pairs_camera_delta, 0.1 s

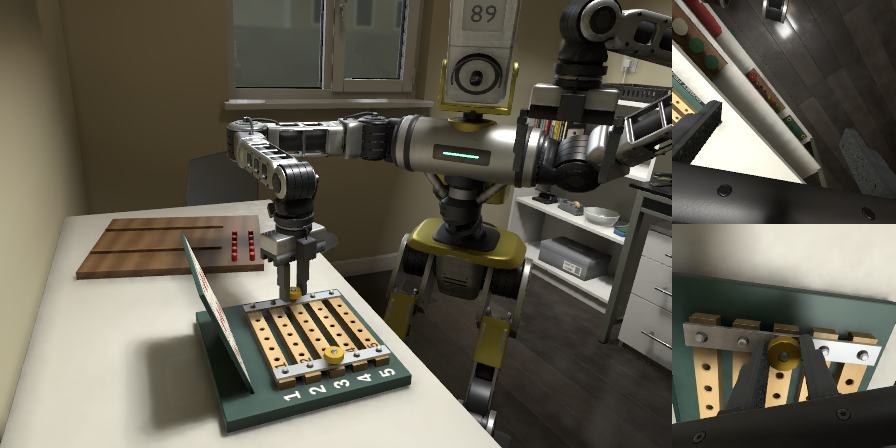R -78 123 884, -4 94 35, 73 -21 65, 29. L 341 -85 737, -4 94 35, 89 19 -40, 110. Base. Camera 486, 4 -94 -35

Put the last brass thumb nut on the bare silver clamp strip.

R: position x=+0 y=+1 z=+0 rotation rx=+0.0 ry=-0.1 rz=+0.0 grip=+15 | L: position x=+0 y=+0 z=+0 | base forward=+0 left=+0 turn_left=+0.0
